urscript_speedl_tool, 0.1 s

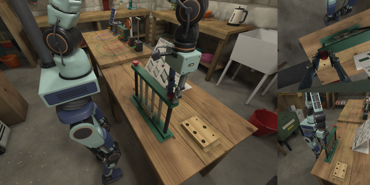R 129 329 369, 0 100 0, -35 0 94, 33. Base. Camera 621, -1 65 76, 100 1 0

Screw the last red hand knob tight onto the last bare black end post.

speedl(in_tool([0.000, 0.000, 0.000, 0.00, 0.00, 2.02]), a=5)
rq_move(211)
set_base([0.000, 0.000, 0.00])
